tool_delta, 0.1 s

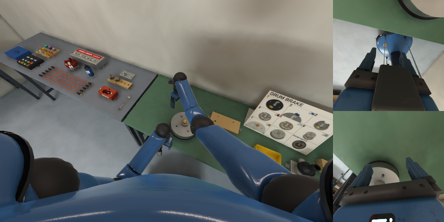R 78 733 537, 0 100 -1, 67 0 74, 94. L -15 792 245, 0 100 0, 91 0 -42, 68. Base. Camera 1747, 0 85 53, 100 0 0

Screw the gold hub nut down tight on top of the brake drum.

R510505502500501500500 L500500500 B500500500
